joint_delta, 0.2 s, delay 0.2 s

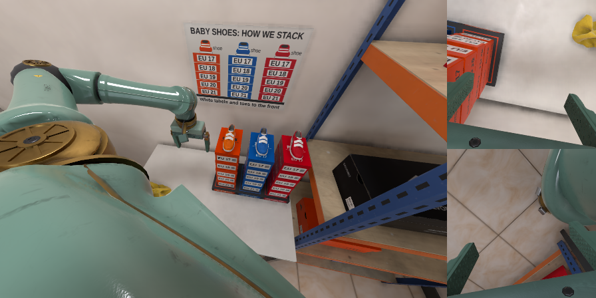R joints -10 19 -45 35 22 -15 35, 26 -310 561, 0 1 -100, 1 100 1, 110. L joints 83 88 -101 126 104 -88 95, 301 399 1049, 0 -1 -100, -50 86 -1, 110. Torso joints 474. Base. Head 41 50. Camera 86 50 1507, 48 42 -77, 65 -76 0

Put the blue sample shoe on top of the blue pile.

R500500500499500501500500 L441469469465409596481500 B500500500
